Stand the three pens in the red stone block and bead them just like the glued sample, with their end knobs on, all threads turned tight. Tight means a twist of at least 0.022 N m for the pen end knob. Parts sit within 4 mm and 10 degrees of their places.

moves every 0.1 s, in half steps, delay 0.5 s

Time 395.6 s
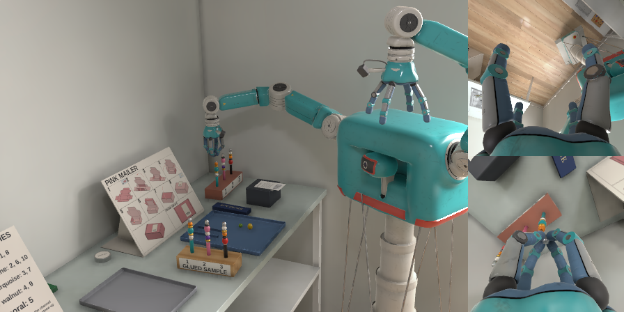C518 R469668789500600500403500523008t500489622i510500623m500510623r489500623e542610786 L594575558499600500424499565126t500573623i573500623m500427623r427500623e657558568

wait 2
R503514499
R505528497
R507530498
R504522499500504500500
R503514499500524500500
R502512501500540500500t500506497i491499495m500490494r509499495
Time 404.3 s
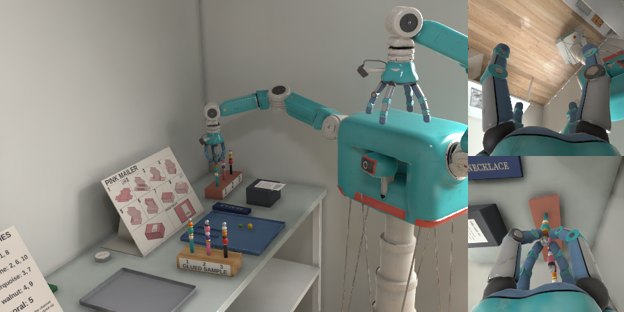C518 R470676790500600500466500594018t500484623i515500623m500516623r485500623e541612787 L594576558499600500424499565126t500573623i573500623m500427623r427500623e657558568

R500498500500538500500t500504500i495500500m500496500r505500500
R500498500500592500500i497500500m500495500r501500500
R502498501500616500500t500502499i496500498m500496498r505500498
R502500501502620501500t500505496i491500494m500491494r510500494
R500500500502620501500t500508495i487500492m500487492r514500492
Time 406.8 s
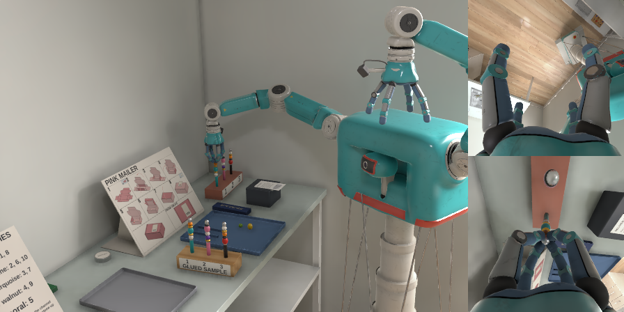C518 R470677790500600500535500406008t500488622i511500623m500509622r490500622e541611787 L594576558499600500424499565126t500573623i573500623m500427623r427500623e657558568

R502498501502582501500i488498494r511498494
R500498500500548500500i488498493r511498494
Ri488498493r511498494
R500496500500502500500i488498493r511498494
Ri488498494r511498494
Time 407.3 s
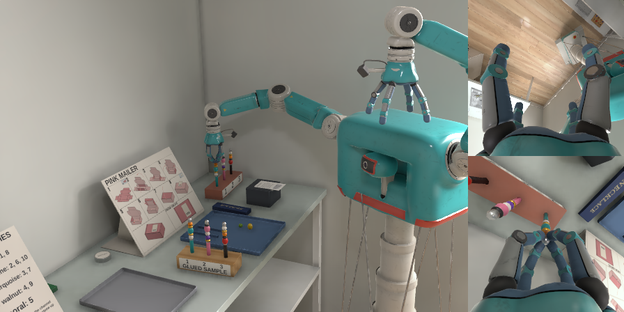C518 R470677790500600500432500427008t500488622i511500622m500510622r490500622e541611787 L594576558499600500424499565126t500573623i573500623m500427623r427500623e657558568

Rt500509495i488498493r511498493
Rt500507496i491498495m500493496r509498495
R501498503500498500500t500502499i497499499m500498499r503499499
R501498503499496502500t500499500i501500500m500501500r499500500
R502498501499496502500t500497500i502500500m500502500r498500500
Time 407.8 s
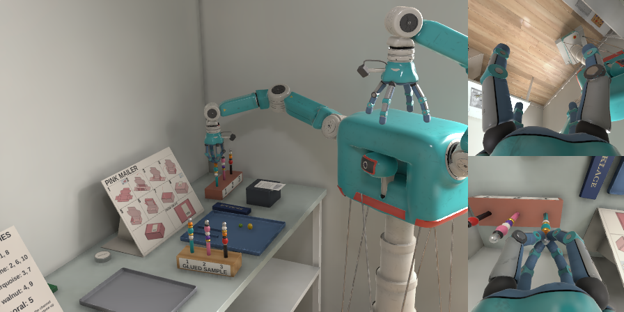C518 R470677790500600500409500458008t500488622i511500622m500510622r490500623e541612787 L594576558499600500424499565126t500573623i573500623m500427623r427500623e657558568

R502496501500488500500i502500500
R502498501501450498500
R500498500498408499500r499500500
R502498501498388499500i501500500m500502500r498500500
R502498501500386500500i502500500m500503500r497500500
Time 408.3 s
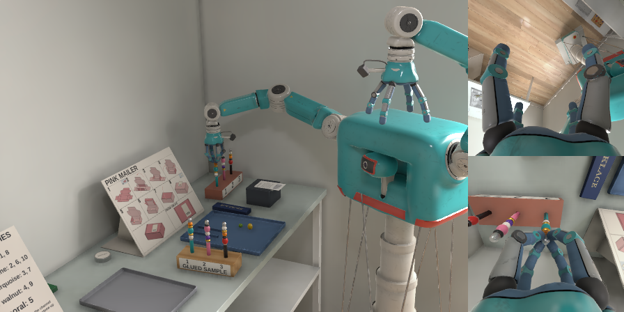C518 R470676790500600500410500457010t500488622i512500623m500511622r489500623e541611787 L594576558499600500424499565126t500573623i573500623m500427623r427500623e657558568

R502498501500386500500t500499501m500503501
R500498500500384500500
R501498503498384499500
R502498501498384499500
R502498501500386500500
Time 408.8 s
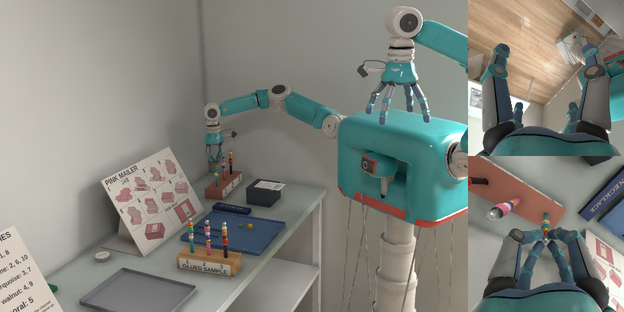C518 R470676790500600500448500415014t500485622i514500623m500512622r487500623e541611787 L594576558499600500424499565126t500573623i573500623m500427623r427500623e657558568

R502496501500386500500
R500496500498384499500
R500498500498384499500
R502498501499384502500
R502498501499384502500
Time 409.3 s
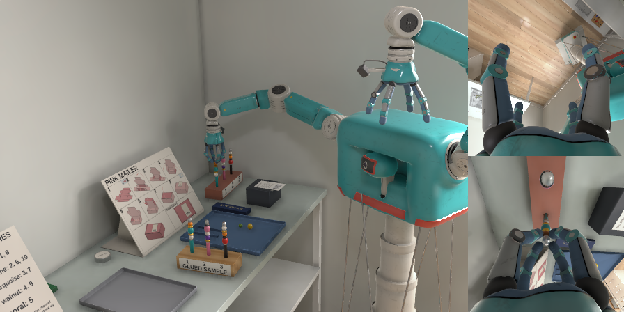C518 R470676790500600500550499413018t500484623i515500623m500515623r485500623e541612787 L594576558499600500424499565126t500573623i573500623m500427623r427500623e657558568

R502498501500386500500
R499498502498386499500
R499498502498384499500
R502498501500384500500
R502498501500386500500
